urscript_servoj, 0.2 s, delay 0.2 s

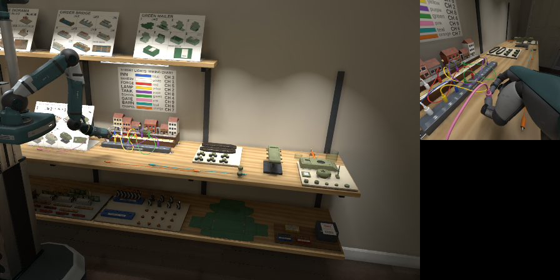R joints -50 49 139 -64 56, 324 375 122, -8 68 -73, 99 16 4, 1, tips 17 36 106, 19 58 107, 6 46 63. Torso joints 787. Base. Camera 1207 -1374 822, -12 93 -35, 99 15 4
servoj([-0.8766, 0.8530, 2.4266, -1.1146, 0.9692])
rq_move(251)
set_thumb([0.017, 0.036, 0.106])
set_index([0.019, 0.058, 0.107])
set_middle([0.006, 0.046, 0.063])
set_torso([0.787])
set_base([0.000, 0.000, 0.0000])

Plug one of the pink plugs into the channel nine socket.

servoj([-0.8801, 0.8516, 2.4292, -1.1162, 0.9701])
rq_move(255)
set_thumb([0.018, 0.044, 0.102])
set_index([0.020, 0.051, 0.103])
set_base([0.098, 0.000, 0.0000])
